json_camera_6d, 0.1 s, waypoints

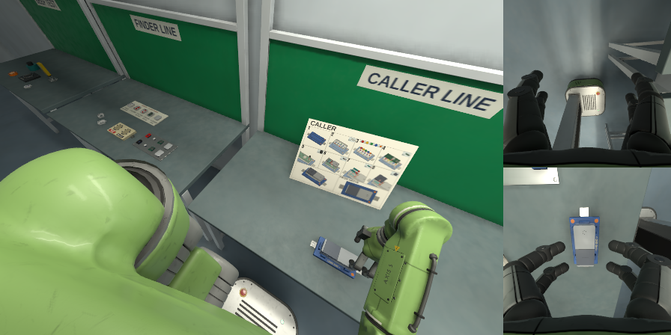R 342 274 568, 0 62 78, -52 67 -53, 60, tips 18 -38 139, 18 38 139, -18 38 138, -18 -38 138. L -493 204 674, 0 63 78, 61 -62 50, 126, tips 18 74 147, 18 -74 147, -18 -74 147, -18 74 147. Base. Camera 750, 0 -62 -78
{"right": {"position": [0.342, 0.274, 0.568], "rotation": [0.854, 0.408, -0.324, -0.521, 0.668, -0.531], "gripper": 0.060, "thumb": [0.018, -0.038, 0.139], "index": [0.018, 0.038, 0.139], "middle": [-0.018, 0.038, 0.138], "ring": [-0.018, -0.038, 0.138]}, "left": {"position": [-0.493, 0.204, 0.674], "rotation": [-0.793, -0.475, 0.381, 0.609, -0.620, 0.496], "gripper": 0.126, "thumb": [0.018, 0.074, 0.147], "index": [0.018, -0.074, 0.147], "middle": [-0.018, -0.074, 0.147], "ring": [-0.018, 0.074, 0.147]}, "base": [0.000, 0.000, 0.000]}

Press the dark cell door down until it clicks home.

{"done": true}
